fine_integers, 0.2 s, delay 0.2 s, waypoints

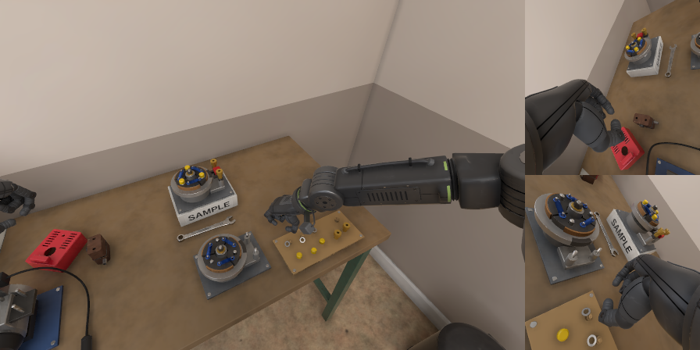R 504 -63 77, -4 -6 -100, 55 83 -7, 13, tips 14 21 91, 14 58 92, 5 37 62, -8 34 56, -18 33 50. L 419 432 246, 0 0 -100, -95 31 0, 4, tips 15 -27 91, 15 -51 91, 6 -36 63, -8 -34 55, -18 -33 50. Base. Camera 136 -1 609, 73 -2 -68, -3 -100 0
50389,-6332,7675,-8915,-29878,999,1314,1389,2150,9071,1404,5784,9206,520,3662,6245,-832,3374,5569,-1830,3288,5033,41857,43176,24556,18506,-25374,75,362,1471,-2741,9076,1499,-5102,9144,559,-3623,6251,-832,-3390,5527,-1759,-3278,4967,0,0,0

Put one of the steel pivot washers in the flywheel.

53139,-14421,5175,-12531,-28971,-648,1318,1391,2132,9073,1374,5783,9197,509,3628,6278,-836,3374,5578,-1818,3296,5032,41858,43161,24564,18373,-25428,-40,443,1479,-2657,9079,1593,-5000,9136,555,-3640,6201,-836,-3389,5489,-1731,-3290,4950,5,3,0
